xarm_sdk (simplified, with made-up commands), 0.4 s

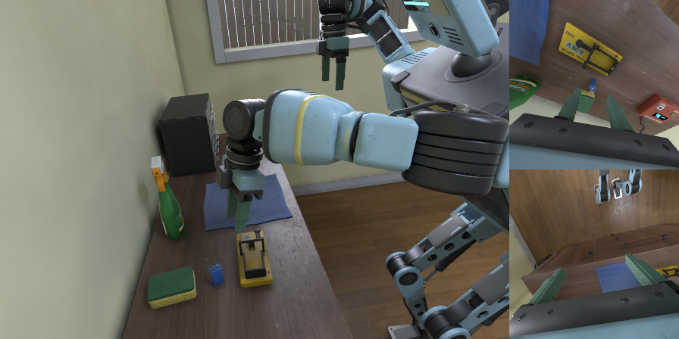R 353 -249 313, 0 0 -100, 0 100 0, 110. L 675 119 149, 23 9 -97, -28 96 2, 46. Camera 656 612 528, -5 -88 -48, -99 11 -9
right.set_servo_cartesian([353.4, -249.1, 312.6, -180.0, 0.1, 180.0])
right.set_gripper_position(850)
left.set_servo_cartesian([675.5, 119.4, 149.0, 178.8, 14.4, -163.9])
left.set_gripper_position(354)

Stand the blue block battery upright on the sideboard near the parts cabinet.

right.set_servo_cartesian([353.3, -249.1, 312.7, -180.0, 0.0, 180.0])
left.set_servo_cartesian([724.1, 138.1, 98.9, 179.4, 19.6, -158.5])
